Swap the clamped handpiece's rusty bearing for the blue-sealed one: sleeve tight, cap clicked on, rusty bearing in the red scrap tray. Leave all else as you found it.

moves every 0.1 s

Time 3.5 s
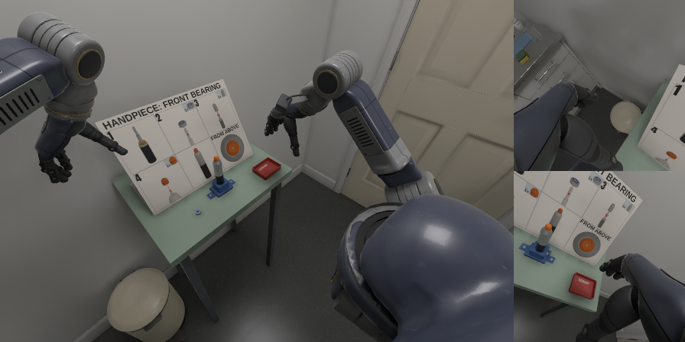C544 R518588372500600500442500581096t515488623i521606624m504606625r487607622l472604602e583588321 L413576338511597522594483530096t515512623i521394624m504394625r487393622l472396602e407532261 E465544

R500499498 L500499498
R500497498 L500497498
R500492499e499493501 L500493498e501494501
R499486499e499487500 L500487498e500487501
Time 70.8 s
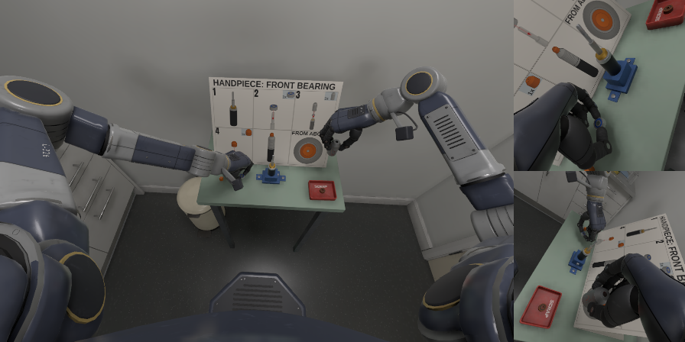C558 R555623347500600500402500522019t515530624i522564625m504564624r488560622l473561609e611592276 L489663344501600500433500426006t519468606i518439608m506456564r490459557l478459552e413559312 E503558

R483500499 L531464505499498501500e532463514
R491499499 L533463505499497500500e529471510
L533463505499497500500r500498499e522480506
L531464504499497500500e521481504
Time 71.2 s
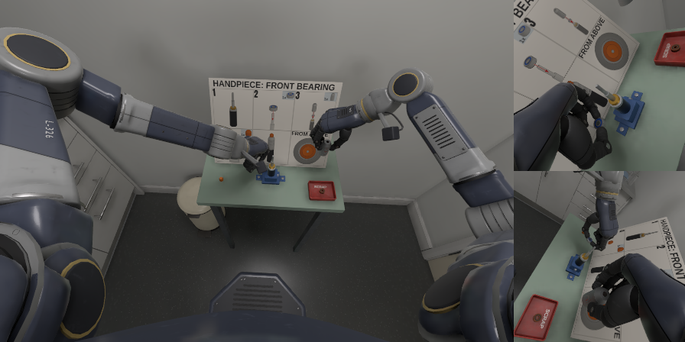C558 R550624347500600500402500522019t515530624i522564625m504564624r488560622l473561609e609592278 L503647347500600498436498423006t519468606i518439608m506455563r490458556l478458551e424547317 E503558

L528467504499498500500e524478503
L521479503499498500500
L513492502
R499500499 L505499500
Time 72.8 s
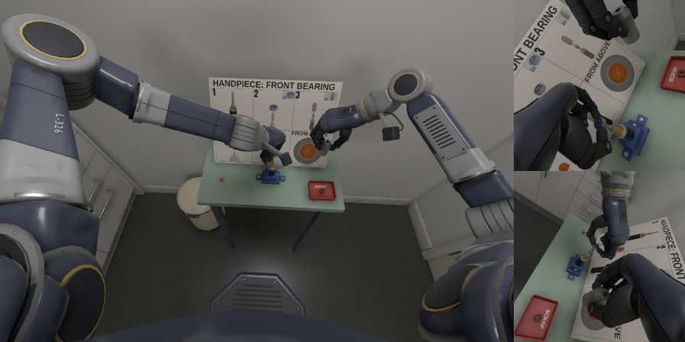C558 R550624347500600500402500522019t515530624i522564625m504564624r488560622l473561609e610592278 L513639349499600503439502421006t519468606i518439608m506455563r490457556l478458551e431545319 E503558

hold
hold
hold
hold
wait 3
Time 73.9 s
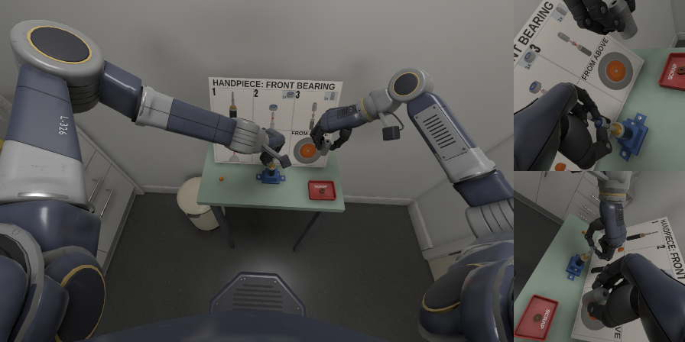C558 R550624347500600500402500522019t515530624i522564625m504564624r488560622l473561609e609592278 L512643349499600503438502421006t519468606i518439608m506455563r490457556l478458551e432547319 E503558

L499508499e501508501
L499507499e502506501
L499505499
L499503499
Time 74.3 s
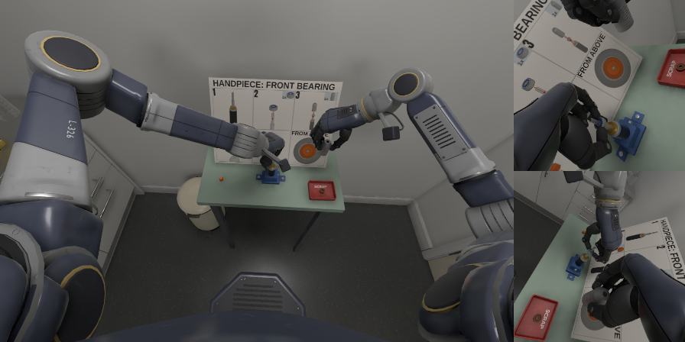C558 R550624347500600500402500522019t515530624i522564625m504564624r488560622l473561609e609592278 L513646349499600503438502421006t518468606i518439608m506455563r490457556l478458551e432550319 E503558

hold
hold
Li500504498
Lt500499500i500502500
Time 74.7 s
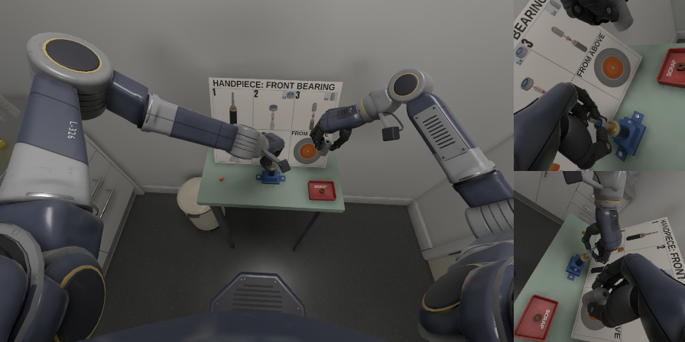C558 R550624347500600500402500522019t515530624i522564625m504564624r488560622l473561609e609592278 L513647349499600503438502421006t518468606i518439608m506455563r490457556l478458551e432551319 E503558

Lt500501500i500499500
Lt500503500i500498500
Lt500504500i500497500
Lt500505500i500496499
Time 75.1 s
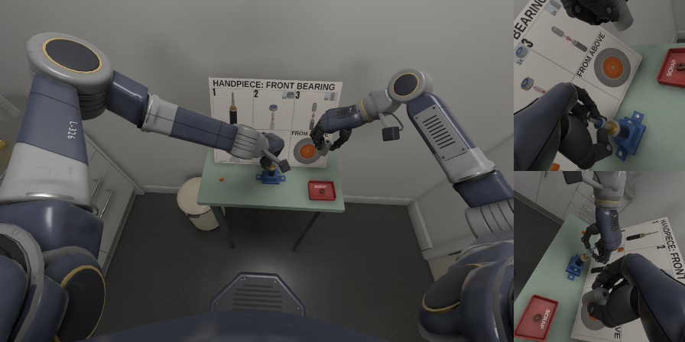C558 R550624347500600500402500522019t515530624i522564625m504564624r488560622l473561609e609592278 L513647349499600503439502421010t518471607i518437608m506455563r490457556l478458551e432551319 E503558

Lt499504500i499494500m500501505r500502503l500502504
Lm500501506l500501503
Lm500499507r500502507l501502506
Lm500500506r500500504l501501503
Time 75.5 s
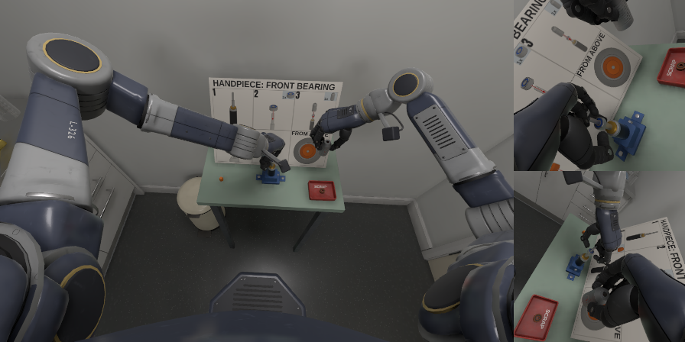C558 R551624347500600500402500522019t515530624i522564625m504564624r488560622l473561609e610592278 L513647349499600503439502421016t518475607i517432608m506456568r490459559l478460554e432551319 E503558

Rt501515495i498490497m501495498 Lm500500505r500501503l500500502
Lm500501504r500500502l500500502
L499497499r500500502
L499488499r500500502
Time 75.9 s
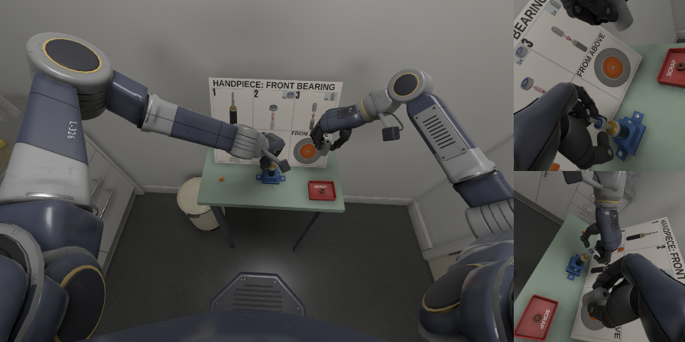C558 R551624347500600500402500522019t515530624i520564625m504564625r488560622l473561609e610592278 L513646349499600503438502421016t518475607i517431608m506456574r490459563l478461557e432550319 E503558

R497499499 L498477499r500500502l500500502
R488500499500496500500 L497472499501500499500e495475495
R478501499500491500500 L494474500502501498500
R468502500500487500500 L481484504504503495500l501500501
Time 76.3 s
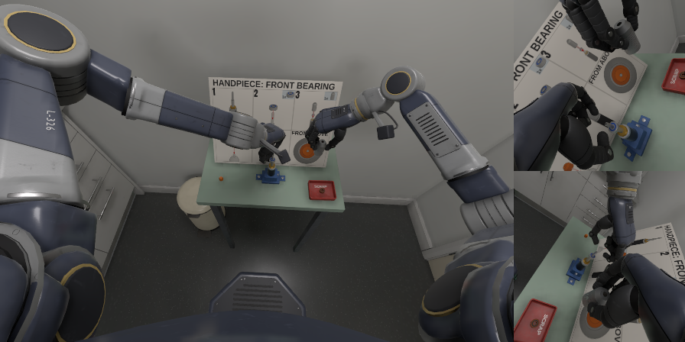C558 R545624347500600500401500515019t515530624i520564625m504564625r488560622l473561609e607591281 L511635349501600505438504422016t518475607i517431608m506456574r490459565l478461559e429541317 E503558

R461503501501484500500 L468494508507506491500r500501501
R456503501501483500500e478493528 L460498509508508488500
R456503500500484500500e476491529 L458499509509508488500
R459503500500484500500 L458500509510508488500
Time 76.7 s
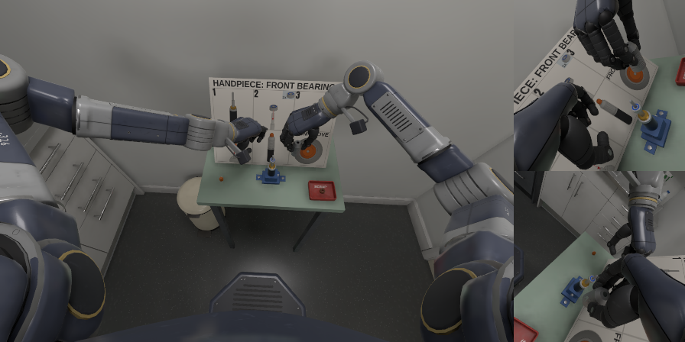C558 R528626347500600500400500490019t515530624i520564625m504564625r488560622l473561609e598589293 L497634354517597516432523430016t518475607i517431608m506456574r490460566l479461560e405551307 E503558

R463503499500485500500 L459500509510508487500
R471502500501488500500 L459499510509507488500
R479501500501491500500 L460500510509507488500
R490500499500495501500 L460500510510508488500
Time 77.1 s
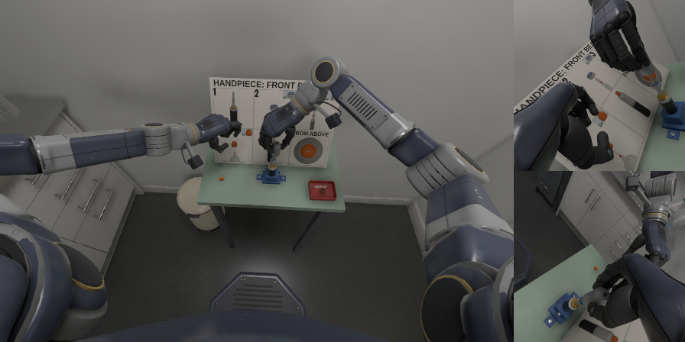C558 R514627348501600500404501471019t515530624i520564625m504564625r488560622l473561609e588587302 L479633359537589527432546443016t518475607i517431608m506456574r490460566l479461560e388565288 E503558

L460500510510508488500
L461500510509508488500
R501499499 L464500509509508488500
L471500507507506491500
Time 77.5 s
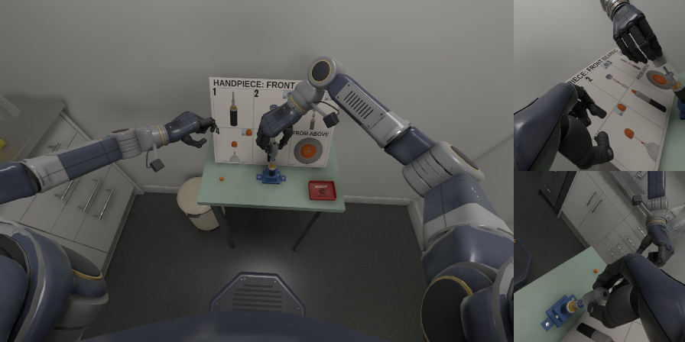C558 R514627348500600500405500470019t515530624i520564625m504564625r488560622l473561609e587587302 L462633364556576534436565460016t518475607i517431608m506456574r490460566l479461560e384575279 E503558

L479500505505504494500
L490499502503503496500
hold
hold
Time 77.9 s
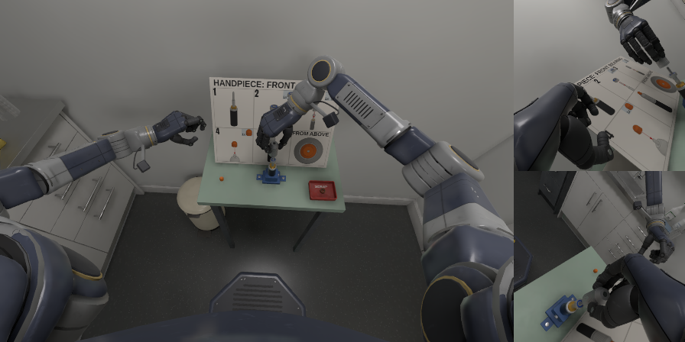C558 R514627348500600500405500470019t515530624i520564625m504564625r488560622l473561609e587587302 L456633366562570535439571466016t517475607i517431608m506456574r490460566l479461560e385579279 E503558

hold
L501499499
R501500499 L501499499
R503500498 L502499499
hold
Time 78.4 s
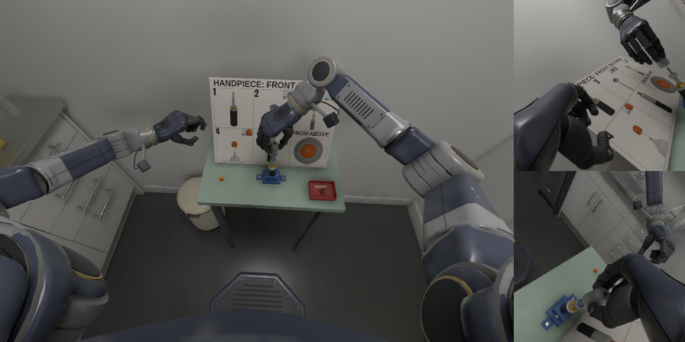C558 R514627348500600500405500470019t515530624i520564625m504564625r488560622l473561609e587588302 L456633366562570535439571466016t517475607i517431608m506456574r490460566l479461560e385579279 E503558

hold
hold
L501499499
R500501499
R501506499
